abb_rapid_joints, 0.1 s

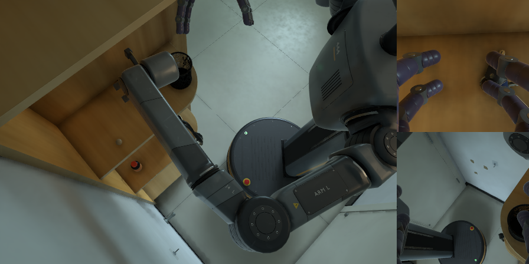R joints 62 54 -22 121 131 -90 87, 469 -74 1437, -14 80 -59, 95 -7 -32, 151, tips 22 -87 176, 22 87 176, -22 87 176, -22 -87 176. L joints 99 36 -95 89 -96 59 -81, 725 -21 1194, 47 -29 -83, -70 -70 -15, 56, tips 22 38 176, 22 -38 176, -22 -37 176, -22 38 176. Torso joints 770. Camera 493 406 2005, 1 -31 -95, -100 -4 0
T_ROB_R: MoveAbsJ [62.5,54.4,-22.0,120.7,130.6,-89.6,87.0], vmax, fine, tool0;
T_ROB_R: g_MoveTo 151.3;
T_ROB_R: Set_thumb [22.1,-87.4,176.0];
T_ROB_R: Set_index [22.1,87.2,176.1];
T_ROB_R: Set_middle [-22.1,87.2,176.1];
T_ROB_R: Set_ring [-22.1,-87.2,176.1];
T_ROB_L: MoveAbsJ [99.0,35.7,-95.2,88.6,-95.9,59.2,-81.3], vmax, fine, tool0;
T_ROB_L: g_MoveTo 56.3;
T_ROB_L: Set_thumb [22.1,37.8,175.8];
T_ROB_L: Set_index [22.1,-37.7,175.9];
T_ROB_L: Set_middle [-22.1,-37.2,175.8];
T_ROB_L: Set_ring [-22.1,37.8,175.9];
Set_torso [769.9];

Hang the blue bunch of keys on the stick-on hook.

T_ROB_R: MoveAbsJ [62.6,54.3,-22.1,120.6,130.5,-89.6,87.1], vmax, fine, tool0;
T_ROB_L: MoveAbsJ [99.6,39.9,-96.0,92.0,-95.5,59.0,-82.6], vmax, fine, tool0;
T_ROB_L: g_MoveTo 56.6;
T_ROB_L: Set_thumb [22.1,38.0,175.9];
T_ROB_L: Set_index [22.1,-37.2,176.0];
T_ROB_L: Set_middle [-22.1,-37.5,175.9];
T_ROB_L: Set_ring [-22.1,38.0,175.8];
